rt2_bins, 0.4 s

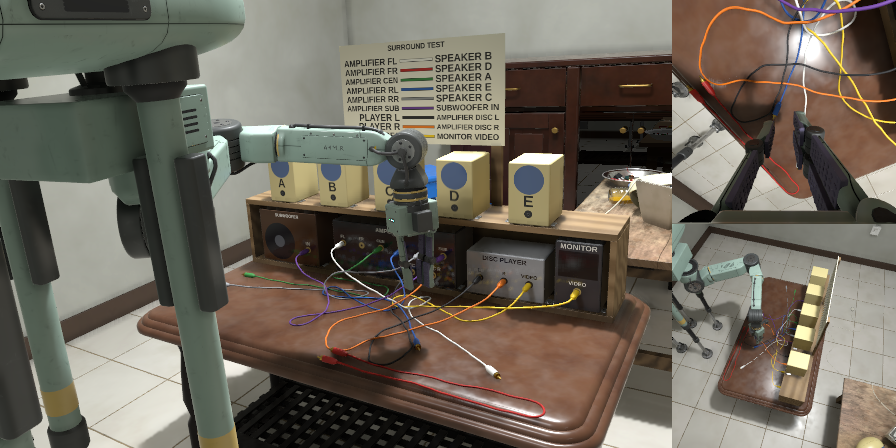R 634 -208 131, -4 -5 -100, 77 -64 0, 23. Base. Camera -380 -588 562, 85 45 -28, 45 -89 -8

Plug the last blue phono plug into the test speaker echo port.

0 113 122 93 132 125 63 205 128 128 128
